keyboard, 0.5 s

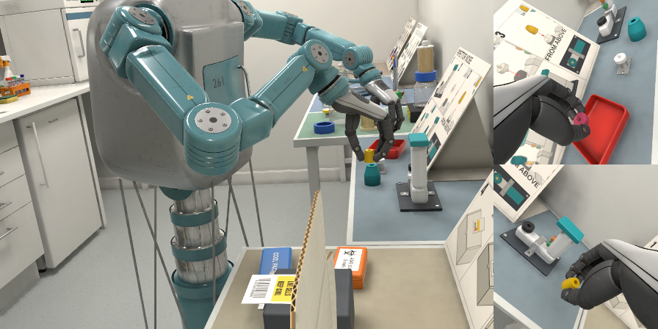R 213 314 1028, 0 100 0, 98 0 -17, 14, tips 16 31 124, 24 60 125, 6 60 125. L 354 377 1467, 0 100 0, -62 0 79, 18, tips 15 -30 124, 24 -63 126, 6 -63 125. Base. Camera 450, -3 29 96, 99 11 0

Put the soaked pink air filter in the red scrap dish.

R> x14 L> a4 f31 x15 thumb -1 1 0
